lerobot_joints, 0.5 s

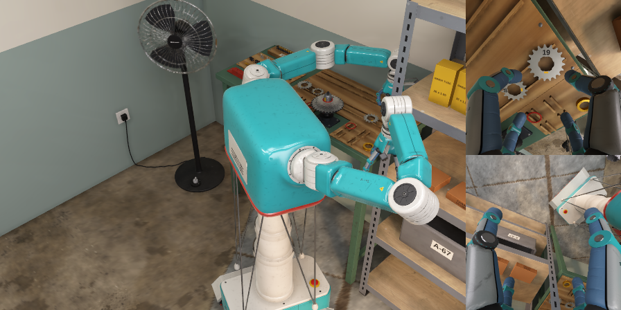R joints 86 93 -41 137 -51 103 163, 254 -299 260, 0 0 -100, 0 100 0, 126, tips 0 -73 123, 72 0 123, 0 72 123, -72 0 123. L joints 88 33 -67 65 -92 96 -15, 567 142 114, -1 1 -100, 45 -89 -1, 76, tips 0 45 123, 45 0 123, 0 -45 123, -44 0 123. Torso joints 416. Base. Camera -471 -1231 1263, 20 74 -64, 95 -31 -7
{"right_j1.pos": 85.9, "right_j2.pos": 92.6, "right_j3.pos": -41.2, "right_j4.pos": 137.3, "right_j5.pos": -50.6, "right_j6.pos": 102.5, "right_j7.pos": 162.7, "right_grip.pos": 100, "right_thumb_x.pos": 0.0, "right_thumb_y.pos": -72.6, "right_thumb_z.pos": 123.2, "right_index_x.pos": 72.4, "right_index_y.pos": 0.0, "right_index_z.pos": 123.3, "right_middle_x.pos": 0.0, "right_middle_y.pos": 72.4, "right_middle_z.pos": 123.3, "right_ring_x.pos": -72.4, "right_ring_y.pos": 0.0, "right_ring_z.pos": 123.3, "left_j1.pos": 87.7, "left_j2.pos": 33.5, "left_j3.pos": -66.8, "left_j4.pos": 64.6, "left_j5.pos": -91.5, "left_j6.pos": 95.8, "left_j7.pos": -14.9, "left_grip.pos": 60, "left_thumb_x.pos": 0.0, "left_thumb_y.pos": 44.5, "left_thumb_z.pos": 123.4, "left_index_x.pos": 44.6, "left_index_y.pos": 0.0, "left_index_z.pos": 123.2, "left_middle_x.pos": 0.0, "left_middle_y.pos": -44.6, "left_middle_z.pos": 123.3, "left_ring_x.pos": -44.4, "left_ring_y.pos": 0.0, "left_ring_z.pos": 123.2, "t1.pos": 416.2, "forward.pos": 0.0, "left.pos": 0.0, "turn_left.pos": 0.0}

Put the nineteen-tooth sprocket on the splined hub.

{"right_j1.pos": 85.9, "right_j2.pos": 92.7, "right_j3.pos": -41.1, "right_j4.pos": 137.2, "right_j5.pos": -50.5, "right_j6.pos": 102.5, "right_j7.pos": 162.7, "right_grip.pos": 100, "right_thumb_x.pos": 0.0, "right_thumb_y.pos": -72.5, "right_thumb_z.pos": 123.2, "right_index_x.pos": 72.3, "right_index_y.pos": 0.0, "right_index_z.pos": 123.3, "right_middle_x.pos": 0.0, "right_middle_y.pos": 72.3, "right_middle_z.pos": 123.3, "right_ring_x.pos": -72.3, "right_ring_y.pos": 0.0, "right_ring_z.pos": 123.3, "left_j1.pos": 83.3, "left_j2.pos": 28.0, "left_j3.pos": -69.7, "left_j4.pos": 57.7, "left_j5.pos": -95.2, "left_j6.pos": 88.9, "left_j7.pos": -17.1, "left_grip.pos": 60, "left_thumb_x.pos": 0.0, "left_thumb_y.pos": 44.4, "left_thumb_z.pos": 123.4, "left_index_x.pos": 45.0, "left_index_y.pos": 0.0, "left_index_z.pos": 123.2, "left_middle_x.pos": 0.0, "left_middle_y.pos": -44.9, "left_middle_z.pos": 123.3, "left_ring_x.pos": -44.5, "left_ring_y.pos": 0.0, "left_ring_z.pos": 123.0, "t1.pos": 416.2, "forward.pos": -0.2, "left.pos": 0.0, "turn_left.pos": 0.0}
